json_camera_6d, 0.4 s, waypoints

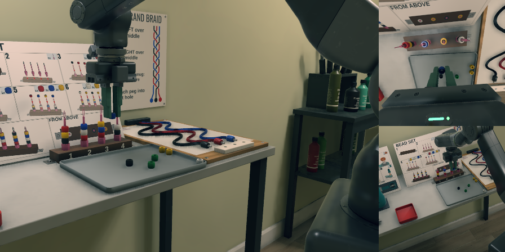R -186 -33 896, -3 98 20, 70 -13 70, 16. Camera 272, 3 -98 -20
{"arm": {"position": [-0.186, -0.033, 0.896], "rotation": [-0.712, -0.163, 0.683, 0.701, -0.126, 0.702], "gripper": 0.016}}

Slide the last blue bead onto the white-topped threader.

{"arm": {"position": [-0.190, -0.076, 0.978], "rotation": [-0.712, -0.165, 0.683, 0.702, -0.128, 0.701], "gripper": 0.012}}
